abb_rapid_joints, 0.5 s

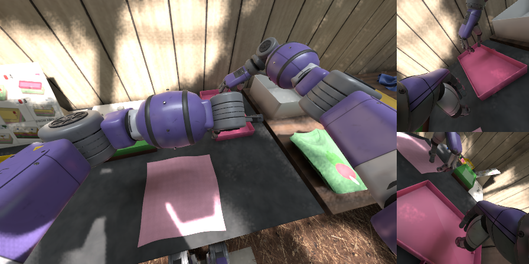R joints 102 34 -63 38 106 -79 -98, 652 -268 99, 23 0 -97, 0 100 0, 22, tips 15 28 124, 21 66 125, 4 65 125, -13 66 122. L joints 99 2 -86 102 34 -100 92, 458 -131 100, 0 0 -100, -100 0 0, 22, tips 15 -28 124, 21 -66 125, 4 -65 125, -12 -66 122. Torso joints 406. Base. Camera 169 -16 480, 61 -13 -78, -21 -98 0
T_ROB_R: MoveAbsJ [101.7,34.4,-62.9,38.0,105.7,-79.2,-97.7], vmax, fine, tool0;
T_ROB_R: g_MoveTo 22.0;
T_ROB_R: Set_thumb [15.1,28.3,123.9];
T_ROB_R: Set_index [20.7,65.6,125.0];
T_ROB_R: Set_middle [3.9,65.0,124.9];
T_ROB_R: Set_ring [-12.7,66.2,121.8];
T_ROB_L: MoveAbsJ [99.0,1.7,-85.8,101.7,34.3,-100.5,92.1], vmax, fine, tool0;
T_ROB_L: g_MoveTo 22.1;
T_ROB_L: Set_thumb [14.9,-28.4,124.5];
T_ROB_L: Set_index [21.0,-65.6,125.1];
T_ROB_L: Set_middle [4.3,-65.3,125.5];
T_ROB_L: Set_ring [-12.1,-66.4,121.9];
Set_torso [406.2];
Set_base [0.0,0.0,0.0];

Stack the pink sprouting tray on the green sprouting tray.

T_ROB_R: MoveAbsJ [101.7,34.4,-62.9,38.1,105.7,-79.2,-97.6], vmax, fine, tool0;
T_ROB_R: Set_thumb [15.3,28.3,123.9];
T_ROB_R: Set_index [20.7,65.7,125.0];
T_ROB_R: Set_middle [4.0,65.1,124.9];
T_ROB_L: MoveAbsJ [99.0,1.8,-85.8,101.8,34.3,-100.5,92.1], vmax, fine, tool0;
T_ROB_L: Set_thumb [15.0,-28.0,124.6];
T_ROB_L: Set_index [21.0,-65.3,124.6];
Set_base [15.9,-50.3,0.0];
